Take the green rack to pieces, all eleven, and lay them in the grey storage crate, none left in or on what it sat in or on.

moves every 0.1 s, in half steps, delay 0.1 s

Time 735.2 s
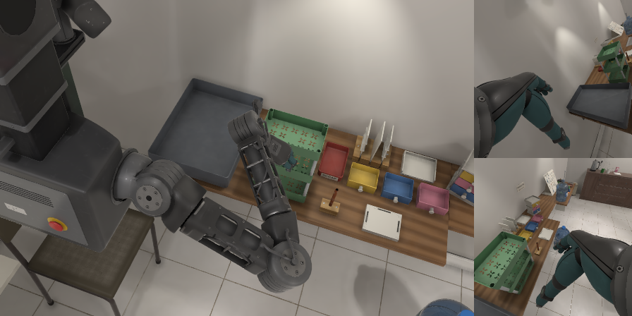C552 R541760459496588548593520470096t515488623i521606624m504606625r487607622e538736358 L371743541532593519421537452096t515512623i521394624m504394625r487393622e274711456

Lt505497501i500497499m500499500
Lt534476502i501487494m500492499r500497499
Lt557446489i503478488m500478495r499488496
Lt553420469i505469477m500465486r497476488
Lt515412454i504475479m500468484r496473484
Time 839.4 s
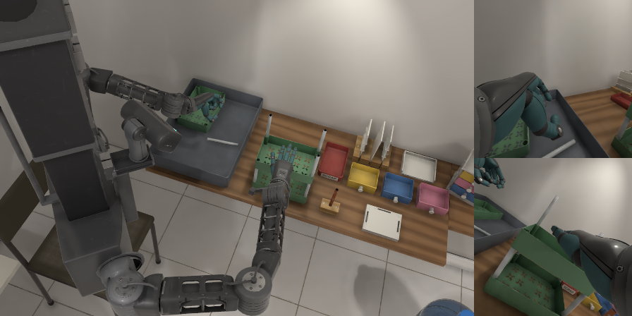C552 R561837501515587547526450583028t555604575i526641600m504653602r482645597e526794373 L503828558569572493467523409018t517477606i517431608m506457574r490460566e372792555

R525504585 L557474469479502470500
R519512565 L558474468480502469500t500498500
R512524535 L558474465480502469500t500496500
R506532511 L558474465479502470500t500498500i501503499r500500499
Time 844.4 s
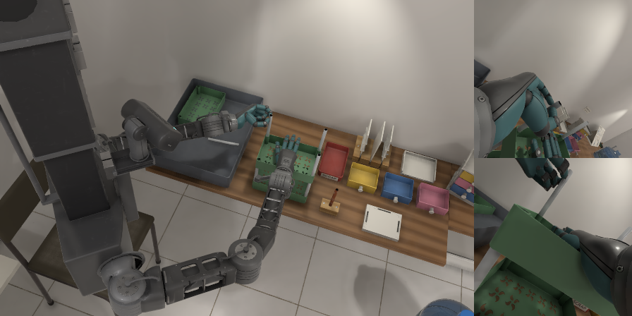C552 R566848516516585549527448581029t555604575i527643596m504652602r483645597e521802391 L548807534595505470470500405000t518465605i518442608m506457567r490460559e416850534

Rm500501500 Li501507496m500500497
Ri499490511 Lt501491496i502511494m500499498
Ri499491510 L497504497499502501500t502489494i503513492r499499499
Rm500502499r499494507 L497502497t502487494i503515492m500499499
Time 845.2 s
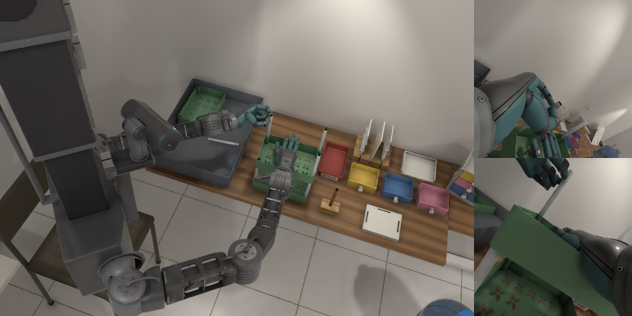C552 R566848516516585550527448581031t555604575i527645595m504655600r482646596e521802391 L548807534595505469469499405000t518464606i519443609m506455563r490457556e416850535

Ri499490511 L497490497e503494506
Ri499488513m500498502r499494507 L496488499e504496504
Rm500498502 L496494496i501509495e503496503
Rm500498502 L497498497t501492496i501509495e501498501
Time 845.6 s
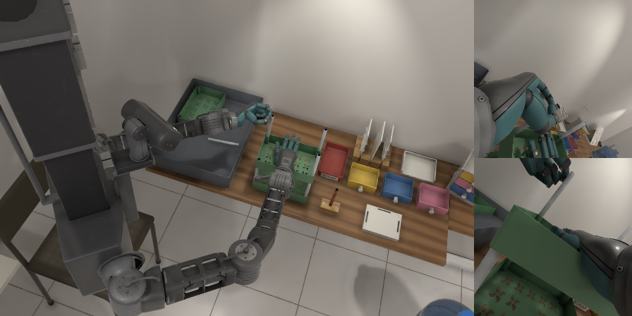C552 R566848516516585550527448581031t555604575i527645595m504654601r482646596e521802391 L548805534595505469469499405000t518459603i520448605m506455563r490457556e417849535

Ri500488512r499495506 L497498497t500500503i499501502m500501511r500502510e503498500
Lt500499503e503500500
Rm501499502r500494507 Lt500498502
Rr500492508 Lt500499500i500503499
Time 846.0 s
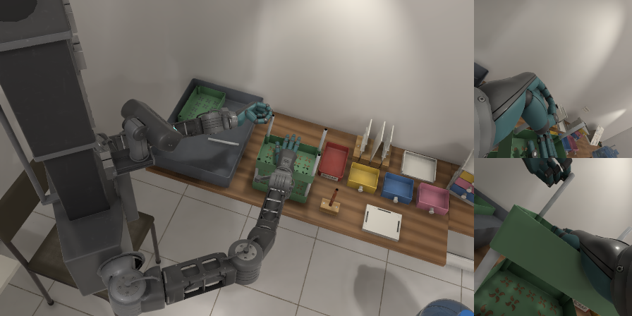C552 R566847516516585550527447581029t555604575i527644596m504653603r482647595e521802391 L548804534595505469469499405000t517459606i519448608m506457572r490460564e417848536

R496502499500500500500m501499501 L497502497t501493496i502508495m500500498r500500498
Rm500499501r500494506 Lt502489493i503513492m500500497r500500497
R494510497r500496504 Lt502488492i503513491m500500497r500500497
Ri499493506m499501499r500500499 Lm500500497r500500497
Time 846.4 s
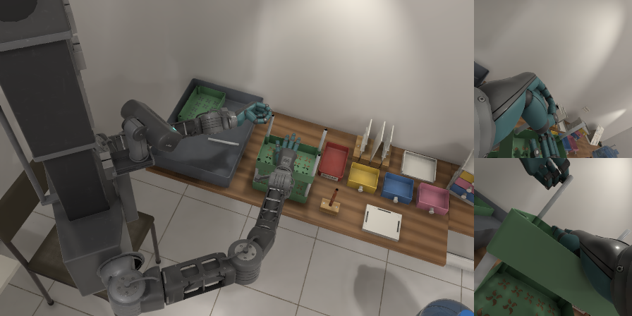C552 R566846517517584551526446580027t555604575i527639601m505652604r482640602e521802391 L548804534595505469469499405000t517458605i520449608m506457572r490459564e417848536

Ri500494506m500501499r500501499 Lt502489492i503511491m500500497r500500497
Ri500494505r500502498 Lt502493495i502508494m500500497e496492507
Ri500495505r500504497 Lt501498498i501503498m500500497r500499497e488470528
Ri500496504r500503497 Lt501502500i501500500m500500497e484452544
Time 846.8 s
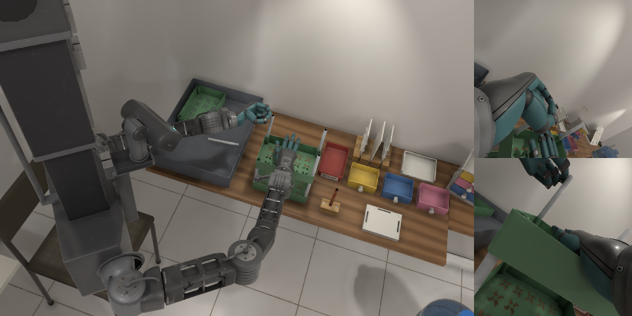C552 R566846517516584551527446580028t555604575i526639601m505653602r482642601e521802391 L548804533595505469469499405000t517459605i519449607m507456568r490459560e416846539

Li501499500m500500497r500499498e484444547
Ri500497503 L499500499t500501500m500499499r500499500e486442542
Lm500500501r500500501e487440538
Ri501498502 Lt500496498i500504498m500500503r500500502e488442534
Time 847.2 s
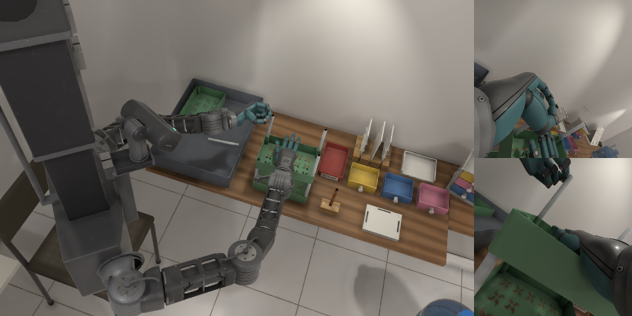C552 R566847517516584551527446580028t555604575i526641600m505653602r482644598e521802390 L548804533595505469469499405000t518461605i520448607m507456565r490458558e414836546

Ri501498502 Lt501490495i501509495m500500502e491444528
Ri501498502 L500500500500500500500t502489493i502510493m500499498r500499498e493446524
Ri501498502 Lt501494497i501505497m500500497e496464516
Ri501499502 L500502500t501500500i501500500m500500497
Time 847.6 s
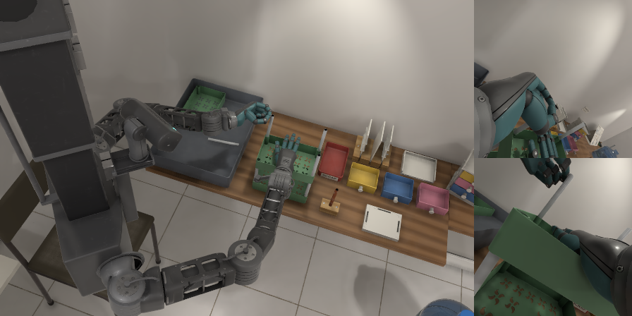C552 R566847516516585551527447580029t555604575i527642599m505653602r482644598e521802391 L548804533595505469469499405000t517459604i519449606m507456566r490458559e412824552

Ri500499502 Lt501502501i501499501m500499498r500499498
Ri500498502 Li500499500m500500501r500501500
R499508499i500495505 Lt500501500m500500503r500501502
R499510499i500494506 L499502499m500501503
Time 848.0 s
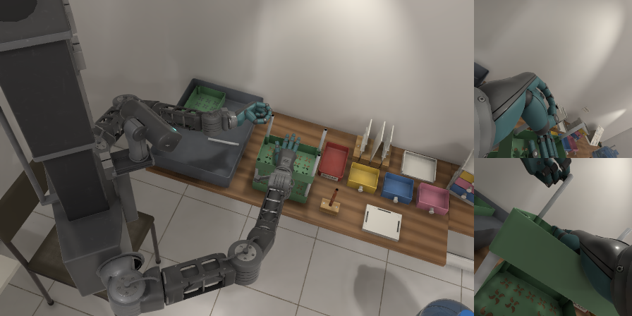C552 R566847516516585551527447580030t555604575i527644596m505653602r482644598e521802391 L548804534595505469469499405000t518461605i520448607m507455563r490457556e412823553

R499518496i500497502 L491502503500506500500t500503501i500496501m500501503r500501504
R497528494i501498501 L483504506500512500500t500509502i499488502m500501505r500501505
R497534494i500498501 L479506510500518500500t500513503i498484501m500500506r500502507
R496538493i500494505 L477508511501524501500t500510500m500500506r500501505
